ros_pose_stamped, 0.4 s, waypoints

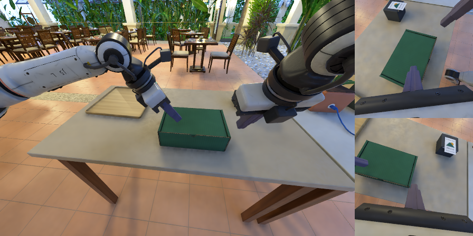R 441 -144 157, 45 -2 -89, 14 -99 9, 0. L 479 59 127, 27 -46 -85, -86 -52 0, 0. Base. Head 8 40. Camera 154 12 400, 76 11 -64, 14 -99 0
right_pose: {position: {x: 0.4413, y: -0.1439, z: 0.1567}, orientation: {x: 0.969, y: 0.081, z: 0.232, w: 0.027}}
right_gripper: {position: 0.0000}
left_pose: {position: {x: 0.4787, y: 0.0586, z: 0.1271}, orientation: {x: 0.837, y: -0.471, z: 0.241, w: 0.137}}
left_gripper: {position: 0.0000}
base: {forward: 0.0000, left: 0.0000, turn_left: 0.000}
head: {pan: 0.140, tilt: 0.697}

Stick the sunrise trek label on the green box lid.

right_pose: {position: {x: 0.4887, y: -0.1790, z: 0.1508}, orientation: {x: 0.936, y: 0.208, z: 0.269, w: 0.089}}
right_gripper: {position: 0.0192}
left_pose: {position: {x: 0.5114, y: 0.0728, z: 0.1430}, orientation: {x: 0.774, y: -0.558, z: 0.242, w: 0.178}}
base: {forward: -0.0001, left: 0.0000, turn_left: 0.000}
